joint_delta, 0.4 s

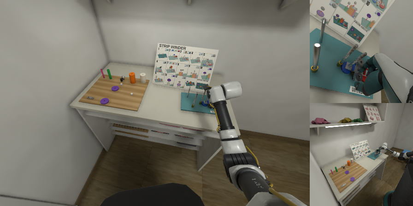R joints 30 27 87 10 -81 26, 560 -451 53, -1 0 -100, 87 -49 -1, 16, tips 15 25 124, 15 69 126, 7 43 70, -10 39 62, -21 39 56. Torso joints 317. Base. Head -8 43. Camera 101 -16 598, 68 -10 -72, -14 -99 1

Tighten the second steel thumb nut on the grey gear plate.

R493592484794558181500t500500500i500500500m499500504r500500503l500500502 B500500500
